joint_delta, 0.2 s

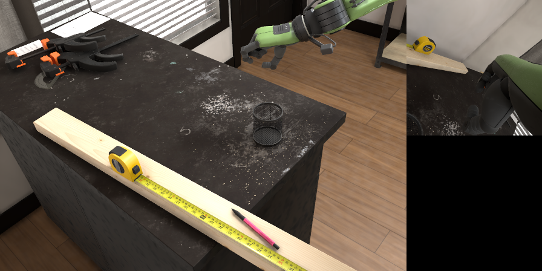R joints -23 63 117 -37 55, 478 -407 1128, 42 -20 -89, 90 1 43, 14, tips 16 25 106, 17 66 107, 6 43 74, -10 40 66. Torso joints 930. Camera 592 509 1709, 4 -75 -66, -100 3 -9

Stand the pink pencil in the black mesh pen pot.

R591323472456295499t501502500i500500501m500500501r500500501
